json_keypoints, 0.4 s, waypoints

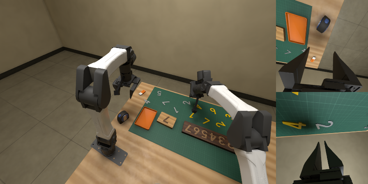R 599 13 59, 64 28 -72, -39 92 2, 16. L 303 352 161, 7 1 -100, -13 99 0, 75. Camera -88 41 649, 63 36 -68, 49 -87 0
{"right": {"points": [522.7, -21.2, 145.2, 606.3, -3.5, 59.0, 592.5, 29.2, 59.7]}, "left": {"points": [294.6, 350.8, 281.1, 297.0, 399.6, 161.7, 309.3, 305.4, 161.2]}}

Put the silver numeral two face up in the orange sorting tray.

{"right": {"points": [525.4, -22.4, 105.3, 603.2, -8.1, 13.3, 589.1, 24.5, 13.4]}}
